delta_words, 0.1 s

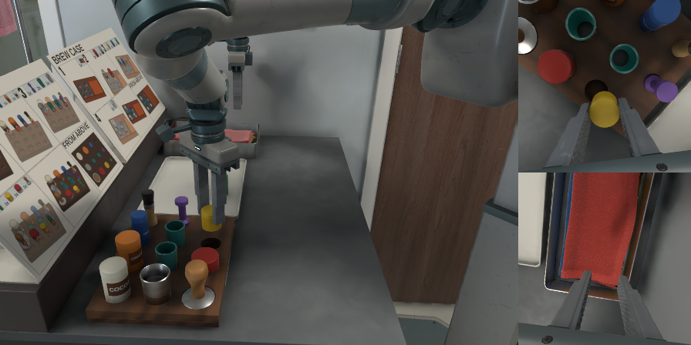R -61 427 1314, 0 100 0, 3 0 100, 39. L -92 477 745, 0 100 0, -68 0 73, 40. Base. Camera 571, 1 46 89, 100 -1 0

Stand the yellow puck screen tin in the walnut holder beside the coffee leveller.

R right 0 L left 1 down 12 near 18 tipaway 0 close 5 B500500500
